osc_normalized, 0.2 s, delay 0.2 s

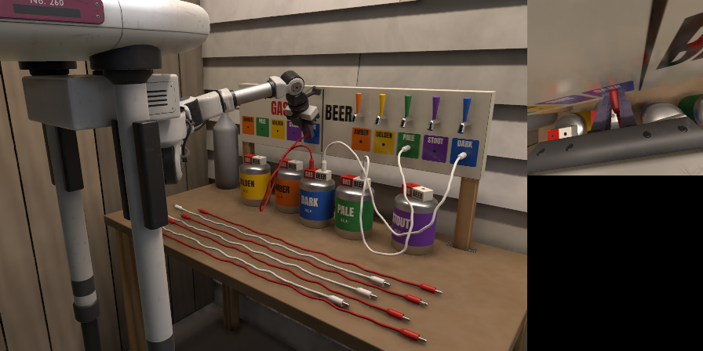R 953 126 293, 56 10 -82, 1 -99 -11, 14. Base. Camera -215 -724 539, 71 65 -27, 67 -74 -1

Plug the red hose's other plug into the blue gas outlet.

[0.000, 0.000, 0.000, 0.000, 0.000, 0.000, 0.49, -0.002, 0.000, 0.000]
